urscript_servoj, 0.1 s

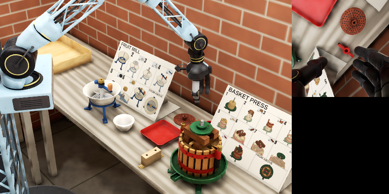R joints 3 47 8 91 -11 36 -51, 827 22 200, 12 -1 -99, 47 88 5, 55, tips 0 -40 176, 30 38 178, 0 38 178, -30 38 178. Torso joints 594. Base. Camera 278 -1556 1218, 16 83 -53, 98 -18 0
servoj([0.0552, 0.8140, 0.1309, 1.5938, -0.1892, 0.6228, -0.8979])
rq_move(162)
set_thumb([0.000, -0.040, 0.176])
set_index([0.030, 0.038, 0.178])
set_middle([0.000, 0.038, 0.178])
set_ring([-0.030, 0.038, 0.178])
set_torso([0.594])
set_base([0.000, 0.000, 0.0000])

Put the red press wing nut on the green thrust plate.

servoj([0.0757, 0.8573, 0.1823, 1.5465, -0.2359, 0.6626, -1.0368])
rq_move(161)
set_thumb([0.000, -0.041, 0.176])
set_middle([0.000, 0.039, 0.178])
set_ring([-0.030, 0.039, 0.178])
set_base([0.000, 0.000, 0.0002])
